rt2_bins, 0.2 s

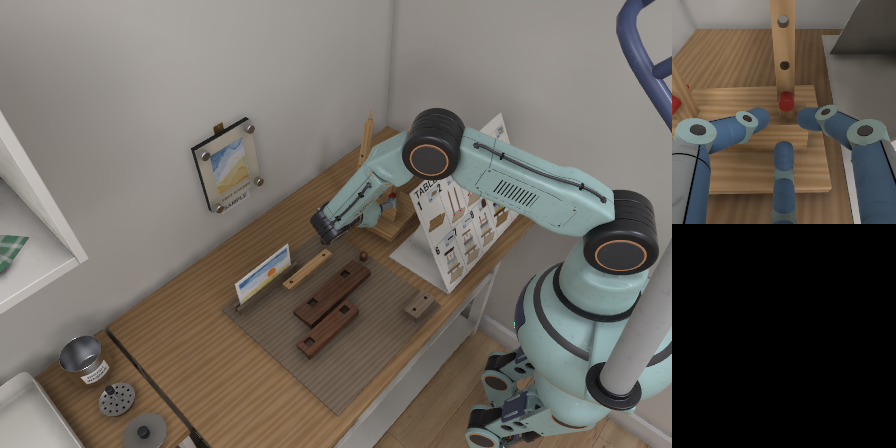R 497 -156 890, -20 -88 -43, -77 41 -48, 27, tips 0 -22 147, 19 11 147, -19 11 147. Base. Camera 185 776 1862, 30 -61 -73, -91 -42 -2

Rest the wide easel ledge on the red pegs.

0 136 140 131 151 98 120 100 128 109 128 145 138 128 112 138 128 128 128 128
